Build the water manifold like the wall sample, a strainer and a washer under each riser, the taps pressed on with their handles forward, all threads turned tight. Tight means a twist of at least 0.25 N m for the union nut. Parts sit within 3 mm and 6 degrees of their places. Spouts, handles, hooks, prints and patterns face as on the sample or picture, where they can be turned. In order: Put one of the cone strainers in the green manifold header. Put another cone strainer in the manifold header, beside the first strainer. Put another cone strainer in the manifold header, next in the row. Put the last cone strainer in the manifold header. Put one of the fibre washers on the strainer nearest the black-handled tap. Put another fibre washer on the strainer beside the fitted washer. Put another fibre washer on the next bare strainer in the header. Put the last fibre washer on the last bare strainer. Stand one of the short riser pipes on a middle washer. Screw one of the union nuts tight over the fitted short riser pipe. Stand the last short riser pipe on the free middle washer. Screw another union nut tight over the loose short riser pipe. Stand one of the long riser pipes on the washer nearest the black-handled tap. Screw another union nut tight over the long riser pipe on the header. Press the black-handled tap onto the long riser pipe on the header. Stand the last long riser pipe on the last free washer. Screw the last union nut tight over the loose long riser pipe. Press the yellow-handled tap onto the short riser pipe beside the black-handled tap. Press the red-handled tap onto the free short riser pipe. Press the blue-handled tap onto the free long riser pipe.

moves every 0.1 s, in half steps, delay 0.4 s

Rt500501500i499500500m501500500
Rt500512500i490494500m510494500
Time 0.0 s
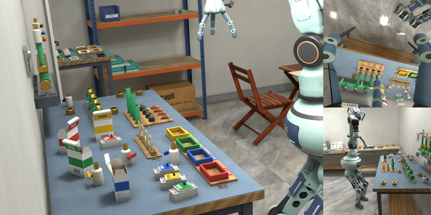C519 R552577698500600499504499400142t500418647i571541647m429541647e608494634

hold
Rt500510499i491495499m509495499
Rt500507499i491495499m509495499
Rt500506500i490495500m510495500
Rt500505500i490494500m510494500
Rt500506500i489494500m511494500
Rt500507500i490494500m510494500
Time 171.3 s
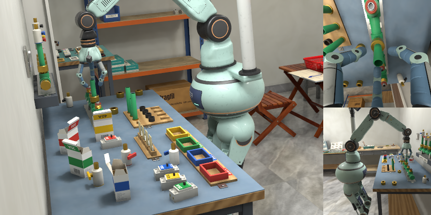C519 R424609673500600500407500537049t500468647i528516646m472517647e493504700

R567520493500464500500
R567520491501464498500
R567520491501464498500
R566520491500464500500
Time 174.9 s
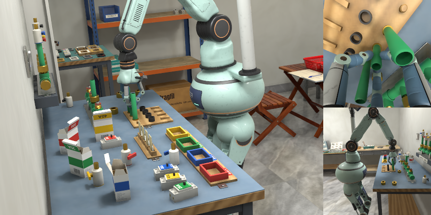C519 R461636669500600500405500470015t500483645i513507645m487507645e501501693

R482430511500486500500
R469424518500476500500
R459434523501468498500
R456452526502466499500
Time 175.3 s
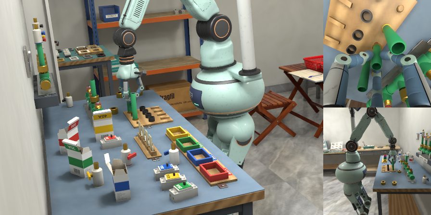C519 R460630669500600500405500469015t500484645i513508645m487507645e504498695

R454466526502464501500
R454476526500464500500
R454480526500464500500
R454486526502466501500
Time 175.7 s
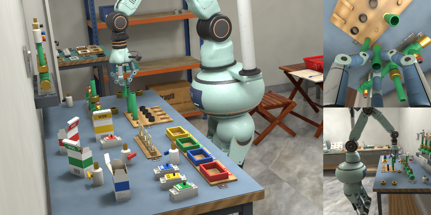C519 R453615673500600500413500451015t500484645i513508645m487507645e509493701

R454490526502466501500
R454492526500464500500
R456492526500464500500
R456492526500464500500
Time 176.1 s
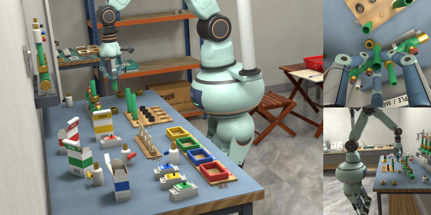C519 R443609679500600500429500429015t500484645i513508645m487507645e507493704

R454494526499464502500
R454494526501466502500
R457494524502466501500
R456492526500466500500
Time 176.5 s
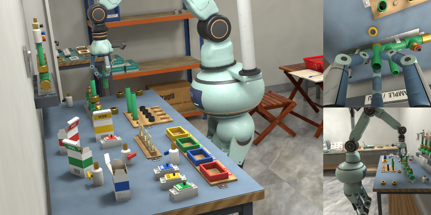C519 R433607684501600500451500413015t500484645i513508645m487507645e502496706

R459494525500468500500
R466496521500472500500
R475504513500480500500
R486510506501488502500
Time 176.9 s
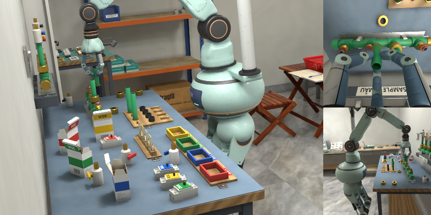C519 R423606690500600500477500403015t500484645i513508645m487507645e497499707

R495510503
hold
hold
hold
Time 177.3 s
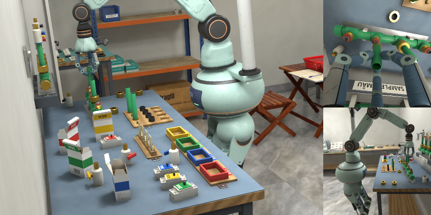C519 R417606694500600500495500400015t500484645i513508645m487507645e492503709

hold
R502504501
R502508501
R501510502
R501510502
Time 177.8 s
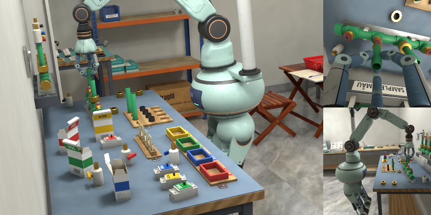C519 R416607694499600500496500400015t500484645i513508645m487507645e492503709

R500510500
R501510498
R500510500
R500510500
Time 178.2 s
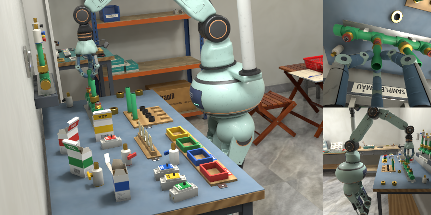C519 R417608694499600500496500400015t500484645i513508645m487507645e491503709

R500510500
R500510500
R500510500
R500510500
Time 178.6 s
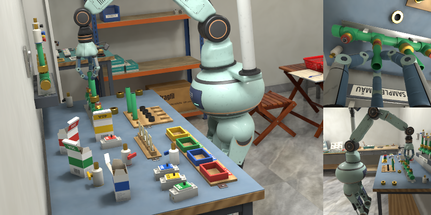C519 R417611694499600500496500400015t500484645i513508645m487507645e491504709

R500510500
R500510500
R500506500
hold
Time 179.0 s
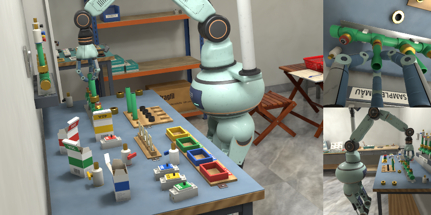C519 R417613694499600500496500400015t500484645i513508645m487507645e490505709

hold
hold
hold
hold
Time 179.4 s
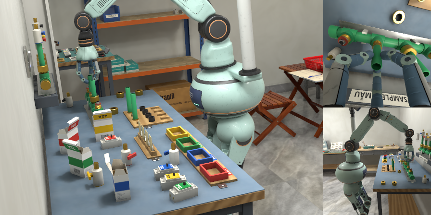C519 R417614694499600500496500400015t500483645i513508645m487507645e489506708

hold
hold
Rt500506498i492496496m508495496
Rt500501499i499499499m501499499
Rt500498500i501501500m499501500
Rt500496500i503502500m497502500
Rt500492500i507504500m492505500
R500500500t500488501i512507501m487507501
Rt500491501m490506501
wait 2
Rt500499500
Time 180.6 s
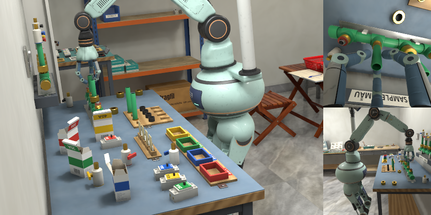C519 R417615694499600500496500400028t500477646i518511645m482511645e489506708

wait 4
R500494500
R500482500
R500462500
R501438502
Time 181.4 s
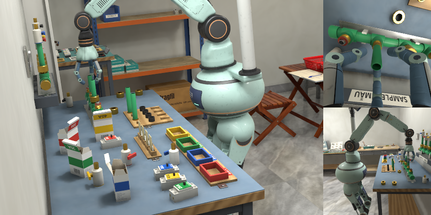C519 R417614694499600500496500400046t500469647i526516646m474515646e489506708

R506438514501494498500
R516466543501480498500
R526502565500468500500
R530526574500464500500
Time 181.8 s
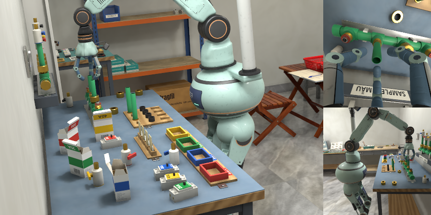C519 R417608694499600500496500400046t500469647i526516646m474515646e491504709

R532538575500462500500
R530542572501462498500
R530540572501464498500
R530542574500464500500
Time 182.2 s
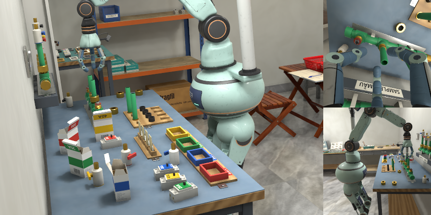C519 R421603705499600500513500401046t500469647i526516646m474515646e496499713

R530540572502464501500
R532540573502464501500
R532542573500464500500
R530542572500464500500
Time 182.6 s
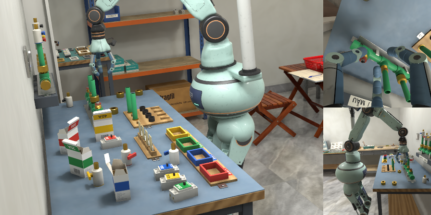C519 R428613721500600499540499408046t500469647i526516646m474515646e497498720

R528544571502464501500
R525544560502470501500
R519544546502478499500
R509540524502488499500
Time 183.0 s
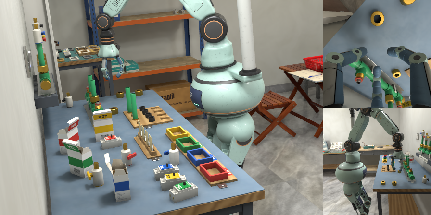C519 R434622737499600499564500423046t500469647i526516646m474515646e496498727

R502530507
R500514500
hold
hold
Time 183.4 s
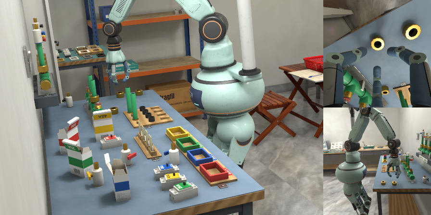C519 R439632749500600500578500437046t500469647i526516646m474515646e493502734

hold
R500510500
R502522501
R504534501
R503540503
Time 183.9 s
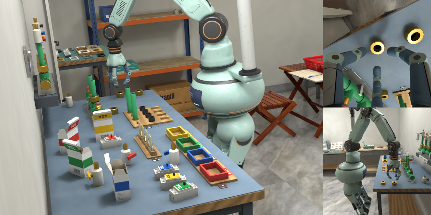C519 R439634749500600500578500438046t500469647i526516646m474515646e491504734

R503538503
R502530501
R501522498
R500514500
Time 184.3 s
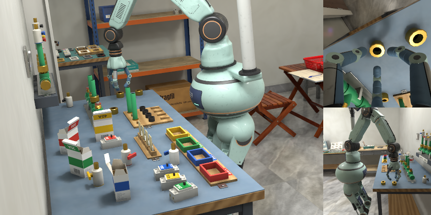C519 R440639749500600500578500438046t500469647i526516646m474515646e489506735

R500508500
hold
hold
hold
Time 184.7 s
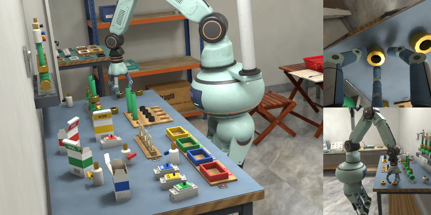C519 R440646750500600500578500438046t500469647i526516646m474515646e485510736

Rt500505500i497498500m504498500
hold
Rt500505500i497498500m504498500
Rt500499500i496498500m504498500
Ri496498500m504497500
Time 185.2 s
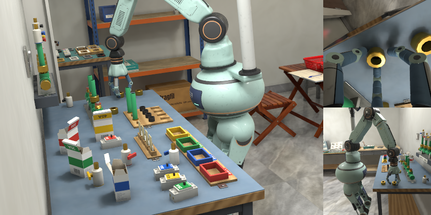C519 R440647750500600500578500438045t500469647i526516646m474515646e484511736

Rt500499500i496498500m499500500
Rt500505499i496497499m504497498
Rt500512496i488493494m514492494
Rt500517493i482489490m520489490
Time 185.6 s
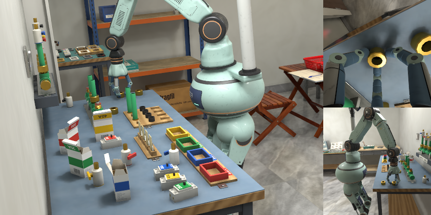C519 R440647750500600500578500438037t500473647i522513646m478513647e484511736

Rt500515494
R500498500
R500496500
R500492500
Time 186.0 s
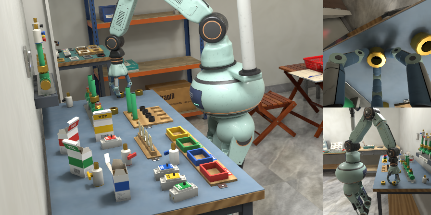C519 R440647750500600500578500438033t500474646i520512646m479512646e484511736

R500486500
R497472495500498500500
R494452486500496500500
R487438467500492500500t500517493i480489489m520488489
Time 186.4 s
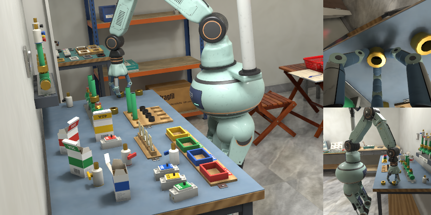C519 R440646750500600500578500438032t500474646i520512646m480512646e485510736

R477432445498486499500t500519492i477488487m522487487
R467432429498480499500t500521490i475487485m525485485
R465436422500478500500
R465438418500478500500
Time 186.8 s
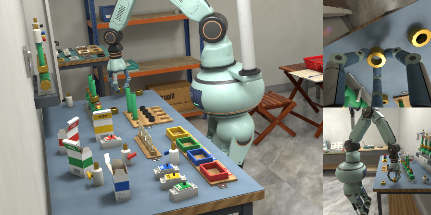C519 R439638747500600500580500439032t500475646i520512646m480512646e488507734

R465438418500478500500t500520491
R463440415500478500500
R463440417498478499500
R464440420498480499500
